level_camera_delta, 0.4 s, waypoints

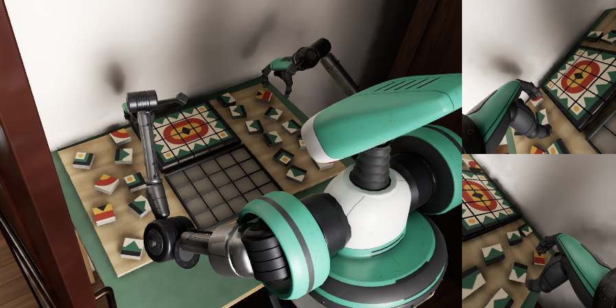R 214 942 1196, -1 100 2, -77 -2 64, 66, tips 15 5 124, 24 85 126, 6 87 125, -10 40 67, -22 39 59. L -177 922 956, 0 100 1, 28 1 -96, 66, tips 15 -5 124, 24 -85 126, 6 -87 125, -10 -40 66, -21 -39 59. Base. Camera 1070, 5 72 69, 100 -7 0

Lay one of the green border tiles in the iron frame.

R503526501500489501486t500513500i500494500m500493500r500500497l501501498 L500500500500500500486t500487500i500506500m500507500r500500498l500499498 B500500500
